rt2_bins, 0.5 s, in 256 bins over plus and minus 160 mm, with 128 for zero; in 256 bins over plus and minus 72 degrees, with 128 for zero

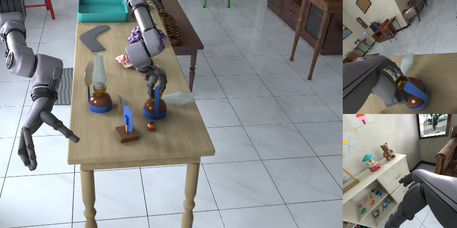R 521 -189 266, 70 36 -62, 32 -93 -17, 96, tips 15 -12 123, 26 105 124, 5 106 125, -16 106 122, -40 102 103. L 64 269 99, 0 0 -100, 55 -84 0, 45, tips 15 -16 124, 23 -76 125, 5 -76 125, -11 -40 64, -27 -38 58. Base. Camera 1334 -275 889, -76 37 -54, 40 91 6

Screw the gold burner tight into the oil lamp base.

0 128 128 128 128 128 128 0 128 128 128 128 128 128 128 128 128 128 128 128 128 128 128 128 127 125 127 128 35 179 128 126 128 128 130 127 128 130 127 128 128 124 128 128 126 128 128 128
